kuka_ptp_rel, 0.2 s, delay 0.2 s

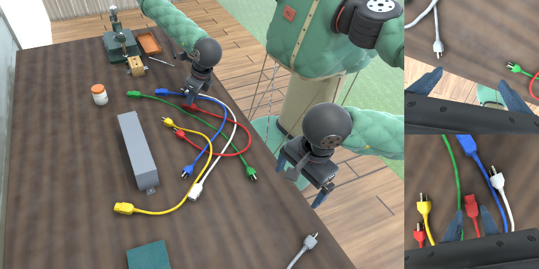R joints 91 25 -93 116 81 -100 151, 640 20 51, 13 -23 -96, -87 -50 0, 33. L joints 78 79 -70 116 91 -98 37, 633 502 122, 0 0 -100, 0 -100 0, 110. Torso joints 552. Camera 1037 682 712, -37 -56 -74, -84 54 1

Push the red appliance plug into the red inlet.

R: PTP_REL {A1 -0.80, A2 -0.07, A3 -0.57, A4 -0.13, A5 -1.14, A6 0.45, A7 -0.01}
R: GRIP(32.9)
L: PTP_REL {A1 -0.03, A2 0.03, A3 -0.01, A4 0.04, A5 -0.02, A6 0.05, A7 0.01}
